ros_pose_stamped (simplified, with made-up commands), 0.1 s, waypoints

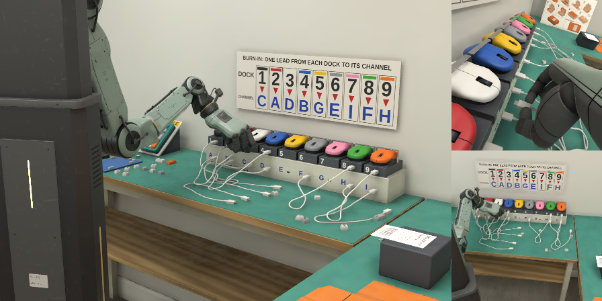R 524 -346 81, 28 -23 -93, -54 -84 4, 1, tips 24 42 128, 24 69 130, 8 54 75, -14 52 66. Base. Camera -1298 -672 552, 95 20 -24, 21 -98 0
pose: {position: {x: 0.5239, y: -0.3460, z: 0.0815}, orientation: {x: 0.944, y: -0.274, z: 0.171, w: 0.072}}
gripper: {position: 0.0007}
thumb: {thumb_x: 0.0237, thumb_y: 0.0418, thumb_z: 0.1284}
index: {index_x: 0.0243, index_y: 0.0692, index_z: 0.1304}
middle: {middle_x: 0.0078, middle_y: 0.0540, middle_z: 0.0753}
ring: {ring_x: -0.0137, ring_y: 0.0520, ring_z: 0.0662}
base: {forward: 0.0000, left: 0.0000, turn_left: 0.000}

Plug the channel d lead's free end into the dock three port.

pose: {position: {x: 0.5353, y: -0.3517, z: 0.0815}, orientation: {x: 0.946, y: -0.258, z: 0.182, w: 0.069}}
gripper: {position: 0.0000}
thumb: {thumb_x: 0.0249, thumb_y: 0.0503, thumb_z: 0.1249}
index: {index_x: 0.0259, index_y: 0.0602, index_z: 0.1255}
middle: {middle_x: 0.0078, middle_y: 0.0539, middle_z: 0.0755}
ring: {ring_x: -0.0137, ring_y: 0.0527, ring_z: 0.0654}
base: {forward: 0.0002, left: 0.0000, turn_left: 0.001}
